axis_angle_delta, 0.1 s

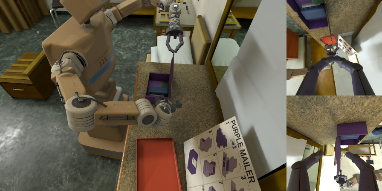R 503 -217 170, 14 83 -53, -99 16 0, 61, tips 0 -39 146, 0 38 147. L 494 28 298, 12 -84 -53, 99 5 14, 0, tips 0 7 146, 0 -7 146. Base. Camera 474 -750 785, -13 65 -75, 98 19 0

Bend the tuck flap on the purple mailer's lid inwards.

right position: 0.1 0.2 -0.1; rotation: -0.03 0.79 -0.61 0.1; gripper: 6.1; thumb: 0.0 0.0 0.0; index: 0.0 0.0 0.0
left position: 0.0 0.0 0.0; rotation: 0.33 0.92 0.22 0.1; thumb: 0.0 -0.3 -0.1; index: 0.0 0.4 -0.1
base: 0.0 0.0 0.0
